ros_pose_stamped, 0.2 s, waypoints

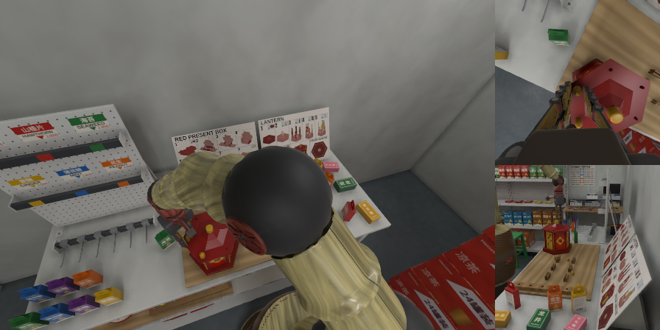R 389 367 201, 1 0 -100, 66 -75 0, 26. Camera 53 187 945, 66 -8 -75, -11 -99 0
pose: {position: {x: 0.3894, y: 0.3666, z: 0.2015}, orientation: {x: -0.935, y: -0.354, z: -0.004, w: 0.001}}
gripper: {position: 0.0258}

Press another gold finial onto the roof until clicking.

pose: {position: {x: 0.3907, y: 0.3664, z: 0.2202}, orientation: {x: -0.935, y: -0.354, z: -0.003, w: 0.001}}
